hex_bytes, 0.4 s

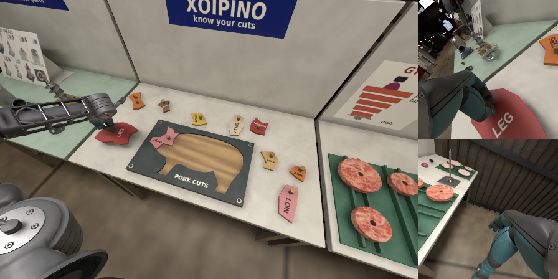R 420 399 -194, 1 98 20, 85 9 -52, 96, tips 15 -12 123, 21 106 124, 4 106 125, -13 107 122. L -467 581 474, 0 100 0, 91 0 -41, 7, tips 16 -34 124, 23 -55 124, 6 -58 125, -10 -40 59. Base. Head 43 55. Camera 645, 0 82 58, 100 0 0

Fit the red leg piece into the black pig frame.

80080080080080080000080080080080080080080080080080080080081885B7AB801801856FFF7F47FB7FF800800800800800800800800800800800800800800
